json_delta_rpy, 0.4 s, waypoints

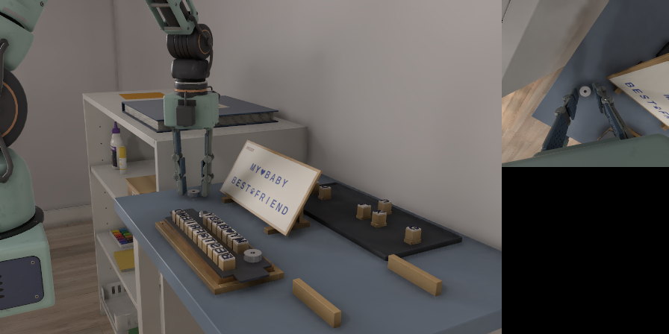R 407 250 27, 0 0 -100, 79 -61 0, 36. Base. Camera 59 -674 333, 44 86 -26, 89 -46 0

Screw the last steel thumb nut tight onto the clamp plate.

{"arm": {"position": {"x": -0.1, "y": 0.4, "z": -1.8}, "grip": 0.10}, "base": {"forward": -0.1, "left": -0.2, "turn_left": 0.0}}
